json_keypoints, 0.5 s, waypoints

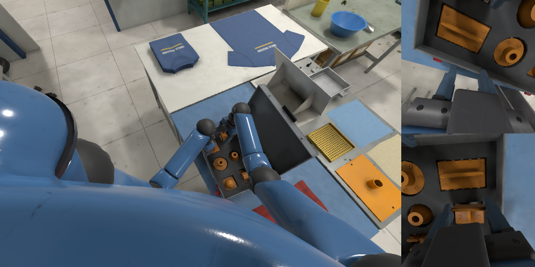R 520 50 70, -13 22 -97, 67 74 7, 63. L 404 113 89, 0 0 -100, -58 -81 0, 44. Base. Camera 90 22 888, 44 16 -89, 34 -94 0
{"right": {"points": [535.5, 24.4, 185.9, 491.8, 19.5, 66.8, 547.3, 81.0, 72.8]}, "left": {"points": [404.1, 112.1, 208.9, 385.7, 86.6, 88.8, 422.8, 138.7, 89.0]}, "base": [0.0, 0.0, 0.000]}

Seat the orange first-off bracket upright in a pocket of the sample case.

{"right": {"points": [534.7, 24.7, 177.6, 492.9, 22.0, 58.8, 543.3, 79.2, 64.4]}, "left": {"points": [404.2, 113.0, 208.4, 385.8, 87.5, 88.2, 422.9, 139.6, 88.5]}, "base": [0.1, 0.0, 0.000]}
